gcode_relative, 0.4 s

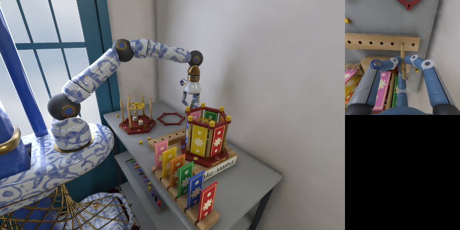R 612 -150 174, 0 0 -100, 87 -50 0, 6, tips 0 -10 146, 10 6 146, -10 5 146. Base. Camera 55 -745 542, 52 72 -46, 81 -58 2

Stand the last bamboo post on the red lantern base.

G91 G1 X-51.5 Y47.8 Z15.0 A-0.2 B0.1 C-3.2 S0.0
M100 (middle) 0.5 1.0 0.5
